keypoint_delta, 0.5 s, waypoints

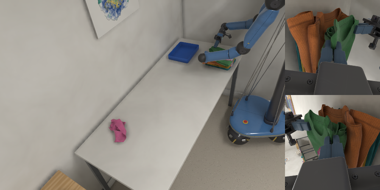R 508 1176 1811, -54 50 -68, 17 85 49, 5. L 420 1176 1673, 42 49 76, 39 -86 34, 7. Base. Camera 2086, -11 68 73, 99 16 0

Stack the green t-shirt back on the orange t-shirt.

R490515508504502499504494493 L489518505503501496509491500 B500500500
